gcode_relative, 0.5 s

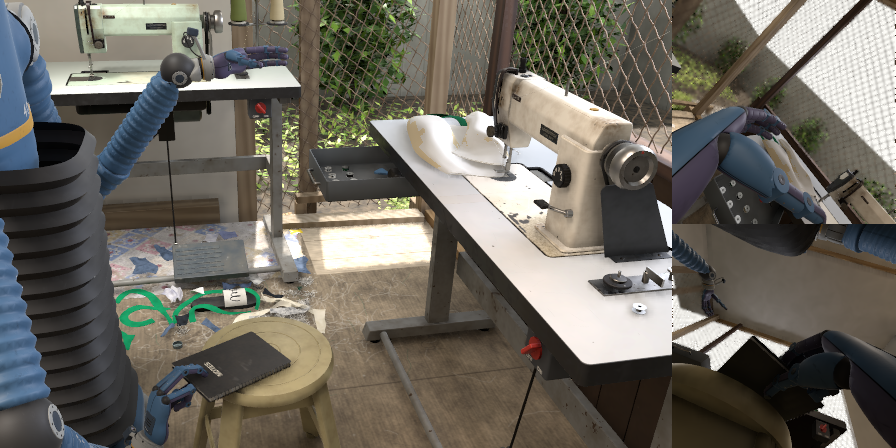R 409 -190 442, 85 49 19, -16 -9 98, 12, tips 15 29 145, 23 55 142, 6 56 141, -9 35 58. L 630 339 989, 83 -55 6, -55 -83 -3, 116, tips 15 27 139, 23 -111 142, 6 -111 142, -11 -111 137. Camera 416 -1347 1345, 20 88 -43, 98 -21 3

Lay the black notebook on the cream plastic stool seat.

T1 G91 G1 X-0.1 Y1.0 Z-4.8 A0.0 B0.0 C0.0 S0.0
T2 G91 G1 X0.1 Y-0.1 Z0.0
